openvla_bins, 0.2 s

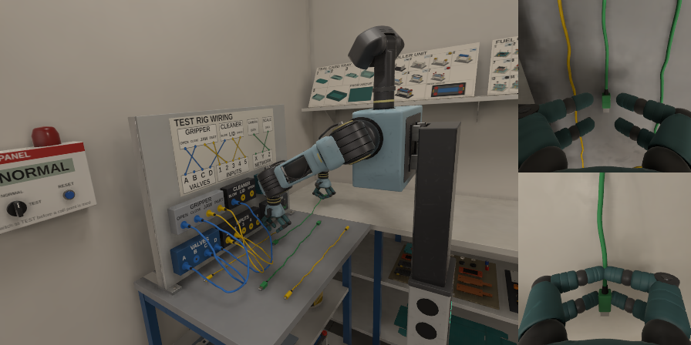R 378 160 1651, 8 97 23, -79 -8 61, 0, tips 19 -6 107, 19 6 106, -19 13 108, -19 -12 107. L 77 265 1261, 8 97 23, 79 7 -60, 24, tips 19 20 109, 19 -20 109, -19 -20 109, -19 21 109. Base. Camera 602, -8 -97 -23

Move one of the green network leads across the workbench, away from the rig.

128 128 128 128 128 128 0 128 128 128 128 128 128 128 128 128 128 128 128 130 147 134 128 128 128 55 128 128 128 128 128 128 128 128 128 128 128 128 128 128 128
